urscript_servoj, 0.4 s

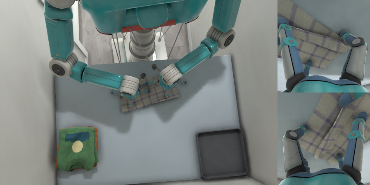R joints 29 23 -57 102 36 -96 73, 328 -116 811, -1 -1 -100, 99 -13 0, 110, tips 0 -57 123, 91 0 113, 0 67 121, -91 0 113. L joints 24 12 -53 99 26 -102 55, 312 65 811, 0 1 -100, -99 13 0, 110, tips 0 61 122, 95 0 110, 0 -63 122, -96 0 108. Torso joints 554. Base. Camera 482 -100 1932, -13 2 -99, 16 99 0
servoj([0.4982, 0.4073, -0.9904, 1.7816, 0.6351, -1.6769, 1.2698]) # right
rq_move(32) # right
set_thumb([0.000, -0.057, 0.123]) # right
set_index([0.091, 0.000, 0.113]) # right
set_middle([0.000, 0.067, 0.121]) # right
set_ring([-0.091, 0.000, 0.113]) # right
servoj([0.4127, 0.2048, -0.9287, 1.7282, 0.4488, -1.7759, 0.9603]) # left
rq_move(33) # left
set_thumb([0.000, 0.061, 0.122]) # left
set_index([0.095, 0.000, 0.110]) # left
set_middle([0.000, -0.063, 0.122]) # left
set_ring([-0.096, 0.000, 0.108]) # left
set_torso([0.554])
set_base([0.000, 0.000, 0.0000])

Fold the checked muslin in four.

servoj([0.4857, 0.4088, -0.9979, 1.7957, 0.6250, -1.6781, 1.2793]) # right
rq_move(175) # right
set_thumb([0.000, -0.023, 0.118]) # right
set_index([0.092, 0.000, 0.112]) # right
set_middle([0.000, 0.016, 0.116]) # right
set_ring([-0.092, 0.000, 0.112]) # right
servoj([0.3995, 0.2077, -0.9371, 1.7362, 0.4406, -1.7722, 0.9654]) # left
rq_move(81) # left
set_thumb([0.000, 0.046, 0.123]) # left
set_middle([0.000, -0.040, 0.123]) # left
set_ring([-0.094, 0.000, 0.110]) # left
